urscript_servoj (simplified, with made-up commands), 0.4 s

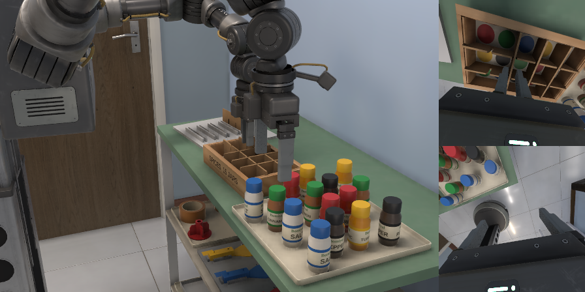R joints -30 132 21 122 -57 22 147, 419 -427 1051, 0 0 -100, 0 -100 0, 110. L joints 94 13 -112 90 -69 4 -2, 536 117 876, 0 0 -100, 19 -98 0, 16. Torso joints 739. Base. Camera 167 -1150 1375, 21 91 -36, 97 -23 -2
right: servoj([-0.5220, 2.3050, 0.3683, 2.1236, -0.9973, 0.3814, 2.5663])
right: rq_move(0)
left: servoj([1.6432, 0.2327, -1.9464, 1.5749, -1.2097, 0.0654, -0.0346])
left: rq_move(217)
set_torso([0.739])
set_base([0.000, 0.000, 0.0000])

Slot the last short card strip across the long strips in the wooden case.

right: servoj([-0.5219, 2.3060, 0.3692, 2.1244, -0.9973, 0.3811, 2.5679])
left: servoj([1.6732, 0.2706, -1.9676, 1.6053, -1.1957, 0.0827, -0.1147])
set_base([0.000, 0.000, 0.0001])
